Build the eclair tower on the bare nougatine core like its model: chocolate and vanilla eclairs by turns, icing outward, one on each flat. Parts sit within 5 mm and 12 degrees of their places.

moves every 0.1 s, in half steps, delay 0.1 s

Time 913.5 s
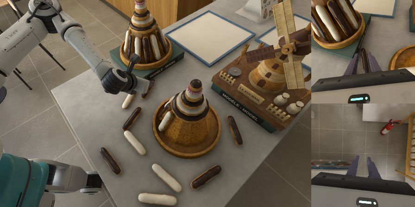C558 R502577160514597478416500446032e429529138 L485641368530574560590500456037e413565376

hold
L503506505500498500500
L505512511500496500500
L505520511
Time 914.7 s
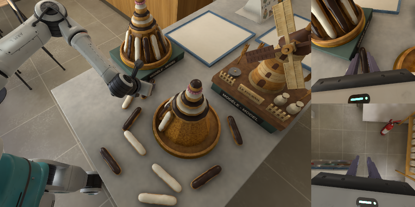C558 R502577160514597478416500446032e429529138 L486650371528574561591500458029e415568375

L500500500500500500496
hold
L500500500500500500496
hold
L500500500500500500496
hold
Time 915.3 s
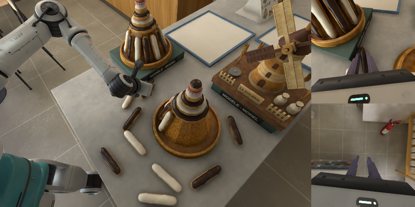C558 R502577160514597478416500446032e429529138 L486650371528574561591500458026e415568375

hold
L497482495500500500496
L495462489498500501500
L500446481492496503500
L507444478484488505500
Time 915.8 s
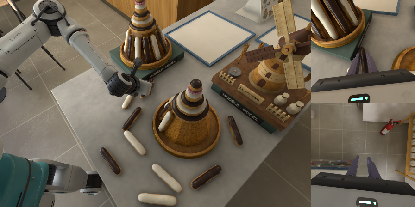C558 R502577160514597478416500446032e429529138 L485644370528575560591500458025e414566376

L527470480470476513500
L548498478453468516500e546480472
L554500469443464516500
L554484462442464510500
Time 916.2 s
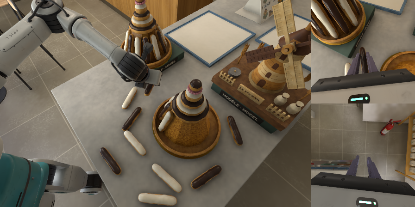C558 R502577160514597478416500446032e429529138 L493639365509591541597501476025e422562370

L549470462441464508500
L550460467438466505500
L551458469439466502500
L552462470440466499500
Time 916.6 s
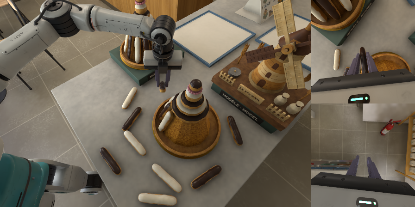C558 R502577160514597478416500446032e429529138 L504632357498600497600502502025e431564364

L552474470445468496500
L546490472455474494500
L534510472471482495500
L524526475482488498500
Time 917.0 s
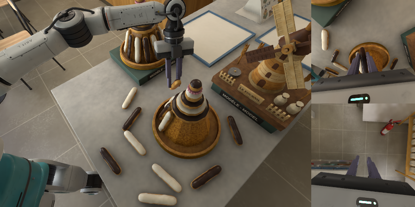C558 R502577160514597478416500446032e429529138 L514628350504591460598505522025e439569357

L513520487492494498500
hold
L498500501
hold
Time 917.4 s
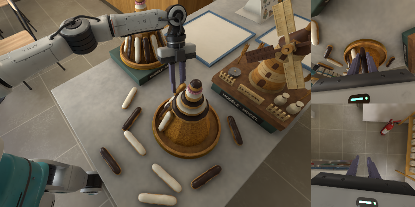C558 R502577160514597478416500446032e429529138 L516631347507589455597505525025e439571356

hold
hold
L502514492499500498500
L505530482
